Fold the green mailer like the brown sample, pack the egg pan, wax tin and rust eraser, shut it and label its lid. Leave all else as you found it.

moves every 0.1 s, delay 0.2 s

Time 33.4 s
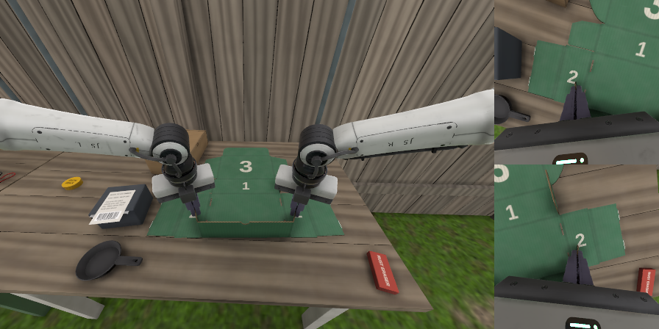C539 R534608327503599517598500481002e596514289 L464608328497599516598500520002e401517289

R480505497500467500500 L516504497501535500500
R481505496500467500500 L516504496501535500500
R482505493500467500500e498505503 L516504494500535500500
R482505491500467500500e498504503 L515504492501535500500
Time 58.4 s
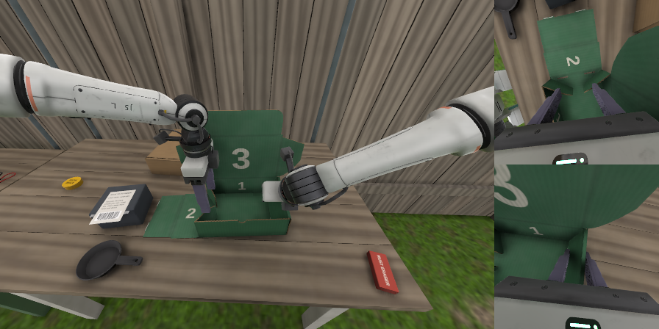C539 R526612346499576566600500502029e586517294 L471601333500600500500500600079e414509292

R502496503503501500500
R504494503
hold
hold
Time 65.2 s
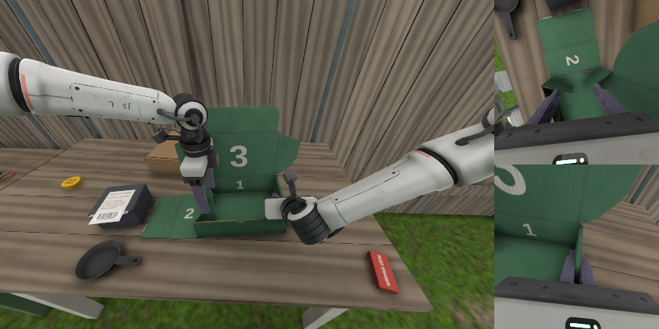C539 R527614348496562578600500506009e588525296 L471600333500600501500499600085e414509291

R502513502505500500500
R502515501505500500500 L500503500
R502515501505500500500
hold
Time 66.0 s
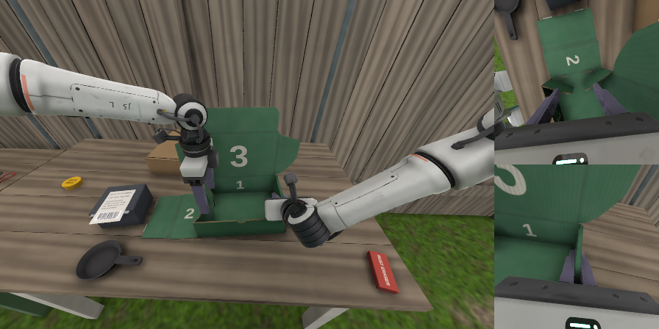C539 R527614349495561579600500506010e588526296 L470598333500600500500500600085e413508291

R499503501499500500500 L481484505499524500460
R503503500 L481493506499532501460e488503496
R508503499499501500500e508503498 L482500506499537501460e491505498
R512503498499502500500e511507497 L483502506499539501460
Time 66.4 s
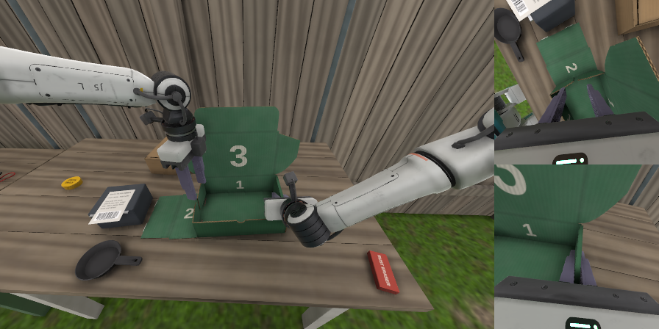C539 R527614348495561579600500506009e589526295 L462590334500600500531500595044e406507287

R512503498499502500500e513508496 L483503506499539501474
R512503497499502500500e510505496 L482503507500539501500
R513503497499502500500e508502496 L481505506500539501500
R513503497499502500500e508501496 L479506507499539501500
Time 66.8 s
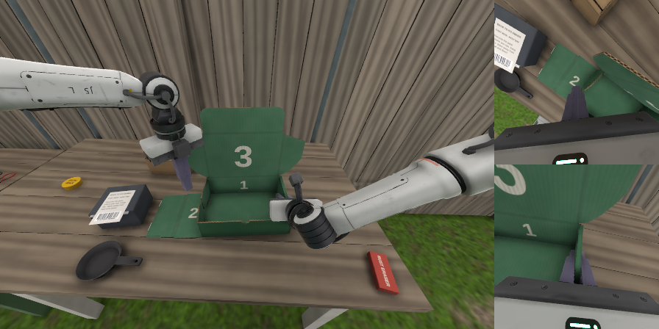C539 R532614347497561579600500504009e593528294 L454592337498600499583502556000e402511286

R512503497499502500500e508502496 L477510507499538501500
R512503497499502500500e508503496 L471521506500533501500
R513503497499502500500e512507494 L465531504500526501500
R512503497499502500500e512510494 L462539503500515501500
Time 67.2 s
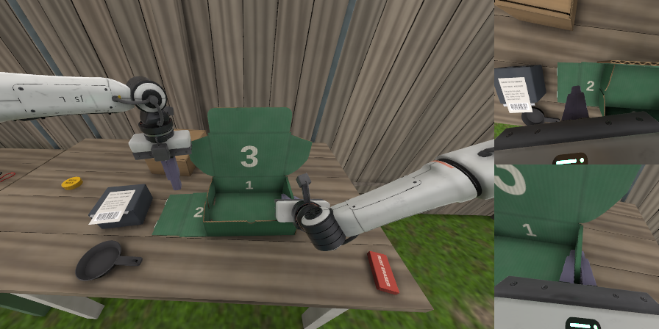C539 R536614347499561579600500501009e597528292 L444597339497600500599503512000e396517285

R511503497499502500500e510507495 L465540502
R508503498e508505496 L478526501
L493510500
hold
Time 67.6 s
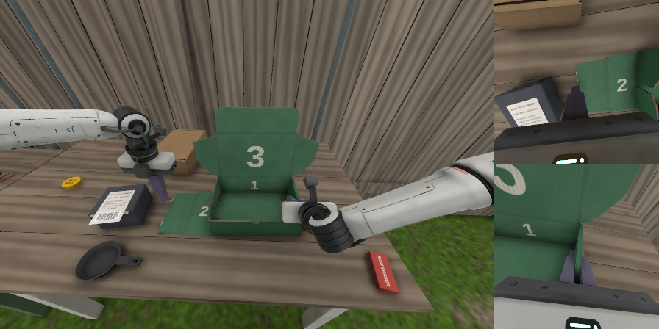C539 R540614346500561579600500499009e602531290 L430611340497600500600503499000e389524282

hold
hold
hold
hold
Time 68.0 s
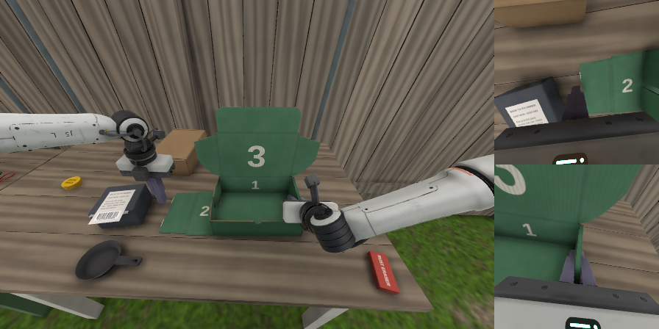C539 R540614346500562579600500499009e602531290 L430611340496600500600504499000e389524282

L500499500
hold
hold
hold
L499510499
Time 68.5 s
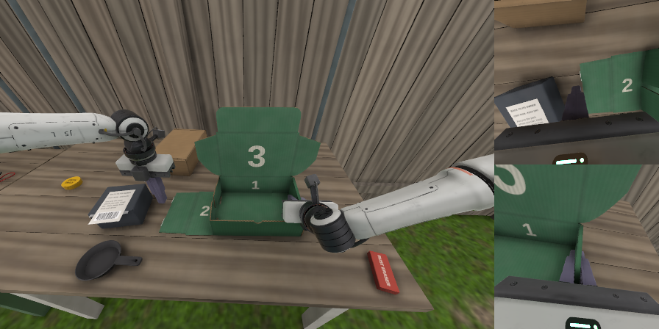C539 R540614346500562579600500499009e602531290 L430611340496600500600504499000e389524282

L497519499
L498521500
L501516500
R501502500 L505509501
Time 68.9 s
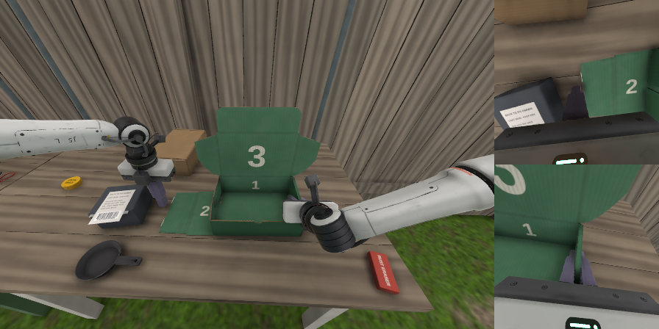C539 R540614346500562579600500499009e602531290 L430617339496600500600504499000e389526282

L507503500
L510501500
L510501500
L507500500
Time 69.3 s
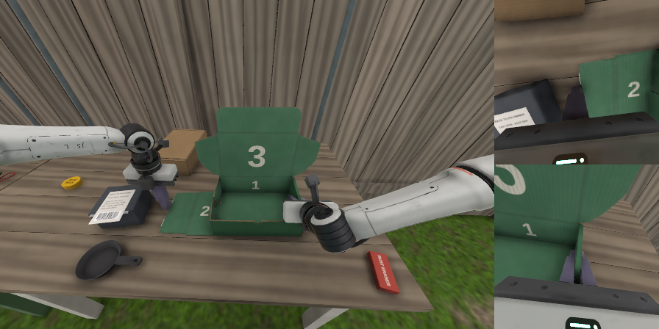C539 R540614346501562579600500499009e602531290 L432619339496600500600504499000e390527284

L505499500
L504496500500500498500
L504493500500500497500
L505491500500500495500
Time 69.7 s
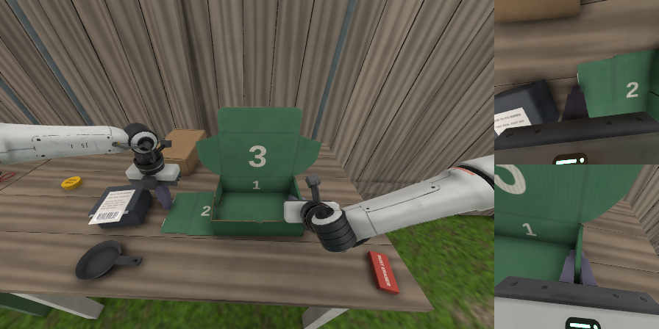C539 R541614346501562579600500499009e603531289 L433619339496600500600504499000e391527284

L505490500500500494500
L506489500500500491500
L507489500499500488500
L509489500499500485500
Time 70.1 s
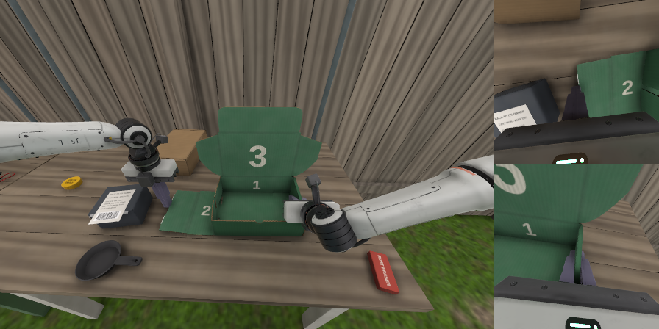C539 R541614346501562579600500499009e603530289 L433615339503600500600497500000e388527281

L511489500500501483500
L512489500500501482500e487506487
L514489500500500481500
L516489500500500479500
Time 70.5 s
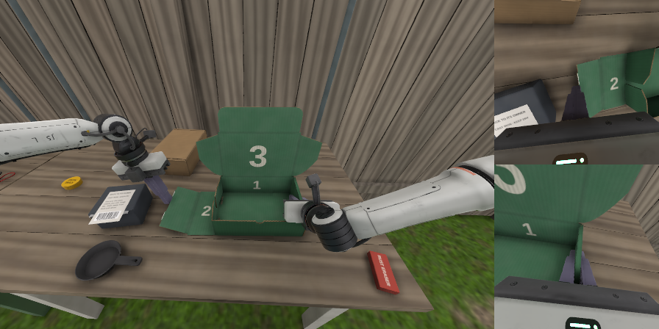C539 R541614346501562579600500499009e603531289 L436610339525597500597475499000e382530276

L517491499499500478500
L517493500498497478500
R497502500 L518493500496494479500
L517495500496495485500
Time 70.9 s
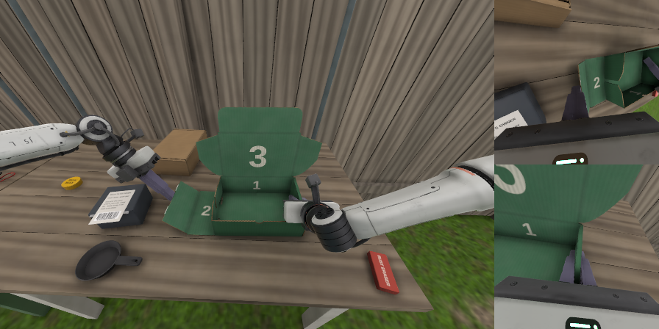C539 R541614346501562579600500499009e602531289 L443606339556583499583444503000e378536272

L514498500498497491540
L509500500499499496540
L504500500500500499540
L502500500500500500540
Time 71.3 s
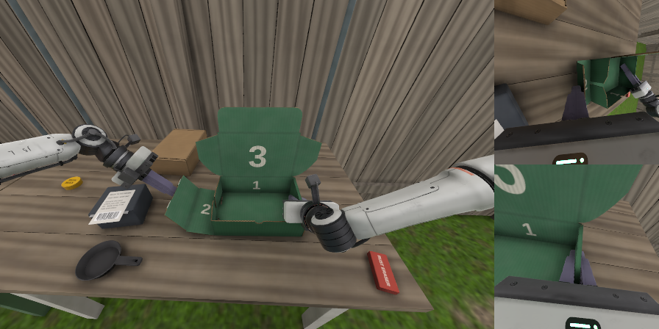C539 R541614346501562578600500499009e602531289 L447605339566576499575435508000e377539271

L502500500500500500540
R498502500501500500500 L502501500500500500540
L501501500500500500523
hold
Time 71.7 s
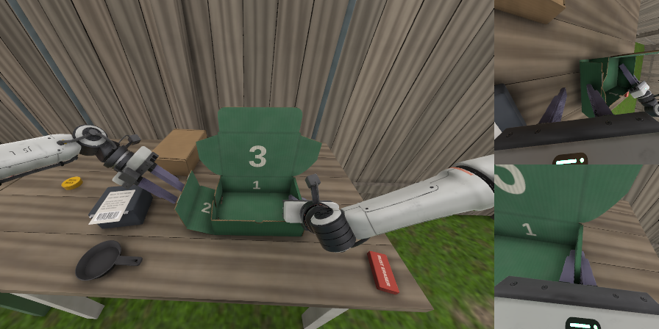C539 R541614346502562578600500498009e602531290 L448605339566575499575434508074e377539271

hold
hold
L514494502498498493500
L528488503495496486500
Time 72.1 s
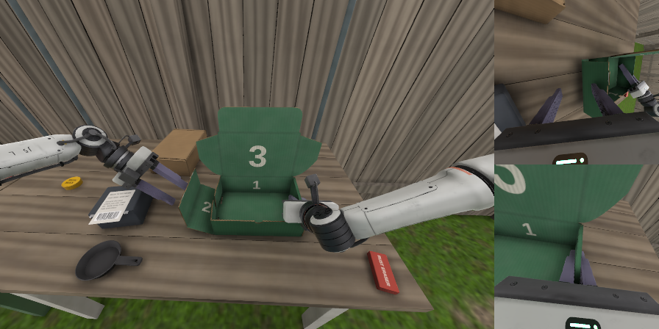C539 R541614346502562578600500498009e602531290 L448604339566575499575434508074e377539271

L533490503494496484500e505507507
L532494502495496486500e505508506
L530497500497497492500
L527499499499499498500
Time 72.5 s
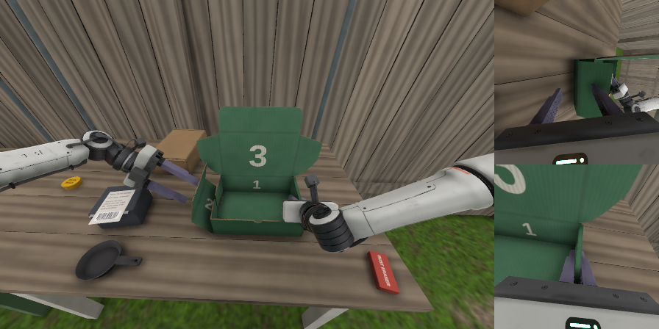C539 R541614346503562578600500497009e602531290 L462600340582558498557420518075e379543273

L525501500501500503500
L523503500502501507500
L521505500503502510500
L520507500505504513495
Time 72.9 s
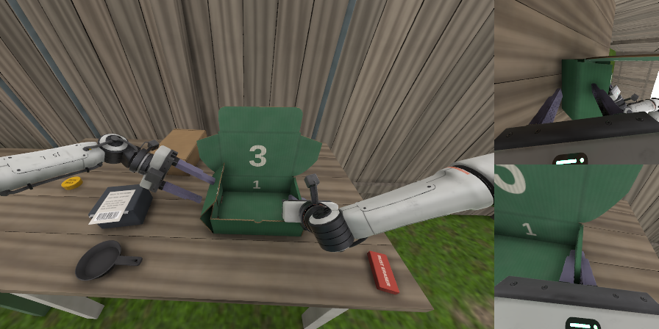C539 R541614346502562578600500497009e602531290 L472600340580560499560421517075e382542277

L519508500512505518500e515474514
L517508501520506525485
L515506503525503531500
L509507507526499535477
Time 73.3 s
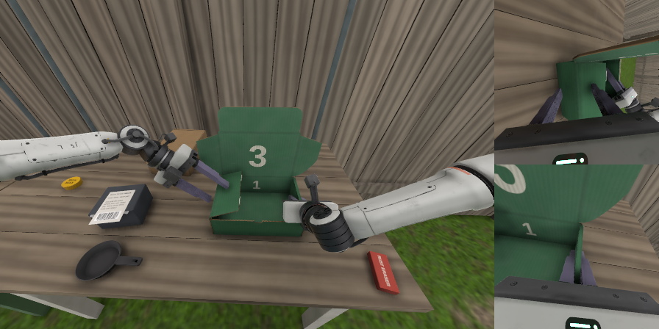C539 R540615346501562578600500499009e602531290 L481603340557581510582443497063e388532283

L502509510525495532500
L501511511524492525497
L498515510523491520490e551485517
L495519511523492514487e533515520
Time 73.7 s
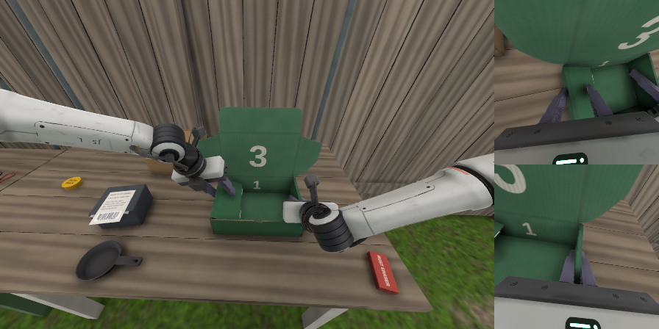C539 R541615346503562578600500497009e601531290 L481606344515588545599487492044e409508289

L494524512523494508490e520536522
L494520510517496503490e507535516
L493510507508498500467e494522506
L493502505503499500500e491511501
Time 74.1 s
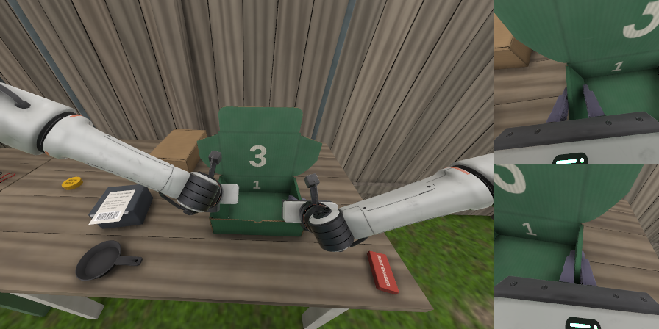C539 R541615346503562578600500497009e602531290 L479612347502572569600500497029e419516297

L492497505502499501500e495503499
L493496504
hold
L496499503
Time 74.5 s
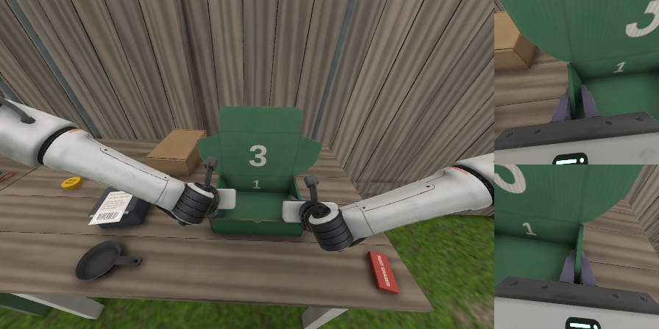C539 R540615346502562578600500497009e601531290 L478611347504571570600498497021e416518296

hold
L497500503
hold
hold
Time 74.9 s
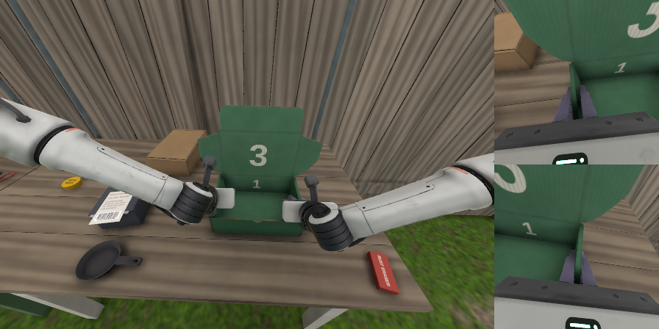C539 R541615346502562578600500497009e601531290 L477611348503571570600498497015e415518296

hold
L499498502
L498496502
L498496502
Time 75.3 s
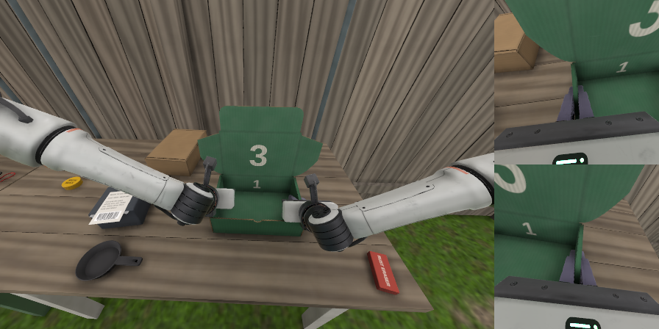C539 R541615346503562578600500497009e601531290 L477611348502571570600500497009e416518296

hold
hold
hold
L500507504506499499505
L501513505511499499500
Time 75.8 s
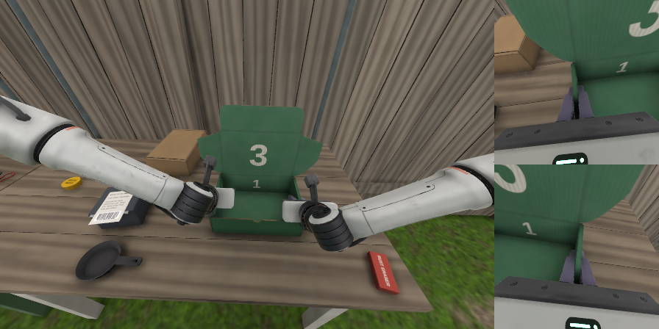C539 R540615346502562578600501497009e602531290 L476611348501571570600501497009e416517296

L500513504511498499500
L499515501507498500500
L498516500504498500505
L498515500503498500500
